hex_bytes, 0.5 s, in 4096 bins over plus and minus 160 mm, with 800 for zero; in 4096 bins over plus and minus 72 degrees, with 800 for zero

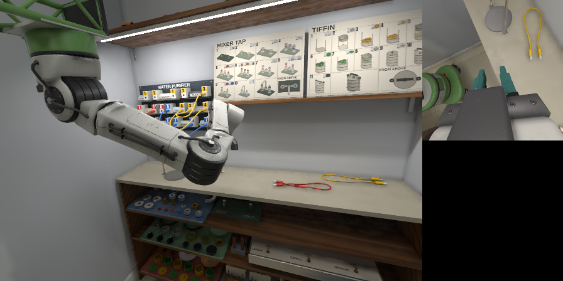R -34 286 837, -51 80 33, 57 3 82, 33. Base. Camera 476, -2 26 97, 100 7 0

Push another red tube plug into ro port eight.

800800800800800800A5A92B25C806
